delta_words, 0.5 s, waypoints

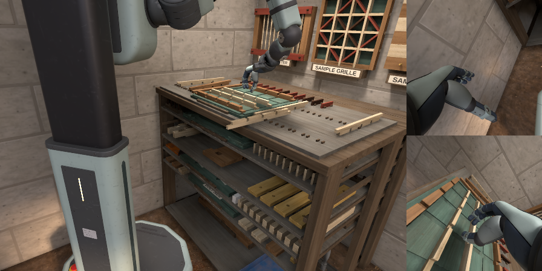R 187 226 1001, -8 98 17, -46 -19 87, 24, tips 12 20 104, 20 58 105, 5 57 105, -8 33 55. L -496 660 960, -2 100 7, 18 7 -98, 81, tips 13 10 103, 18 -89 104, 3 -89 105, -11 -90 102. Base. Camera 1150, 1 40 92, 100 -3 0

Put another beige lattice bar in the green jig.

R right 1 down 2 near 119 tipnear 7 ccw 5 tipright 4 close 7t500506499i499497499m500496499r500500500 L right 0 B500500500
